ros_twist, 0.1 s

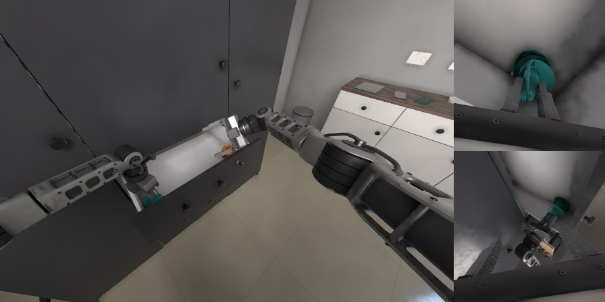R 574 108 256, -10 88 -46, -47 -45 -76, 94. L 434 342 85, 1 3 -100, -37 -93 -3, 24. Base. Head 6 42. Camera 123 8 624, 74 7 -67, 10 -100 0

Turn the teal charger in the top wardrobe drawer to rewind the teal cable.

right_twist: {linear: {x: 0.000, y: 0.000, z: 0.000}, angular: {x: 0.00, y: 0.00, z: 0.00}}
right_gripper: {position: 0.094}
left_twist: {linear: {x: -0.001, y: 0.006, z: 0.003}, angular: {x: -0.02, y: 0.00, z: 0.70}}
left_gripper: {position: 0.000}
cmd_vel: {linear: {x: 0.000, y: 0.000}, angular: {z: 0.00}}
head: {pan: 0.00, tilt: 0.00}
